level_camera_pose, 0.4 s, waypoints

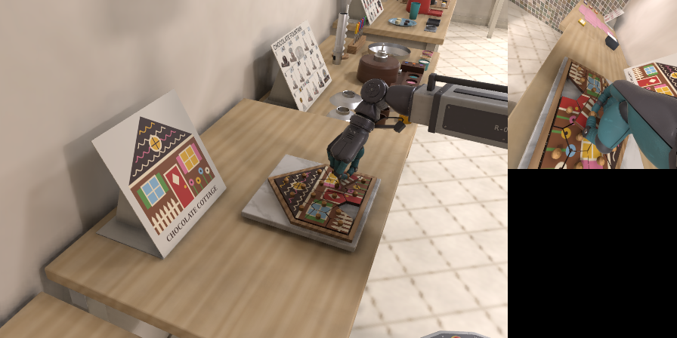R 264 655 955, 1 100 1, -71 2 -70, 0, tips 17 36 104, 19 58 104, 7 32 69, -7 29 64, -17 31 56. Base. Camera 721, 2 55 83, 100 -4 0
R566664489501600501429502430000t500500500i500500500m500500500r500500500l500500500 B500500500

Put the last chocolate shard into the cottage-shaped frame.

R566666470502600500468501405000t500504497i501495497m500500501r500500499l500500501
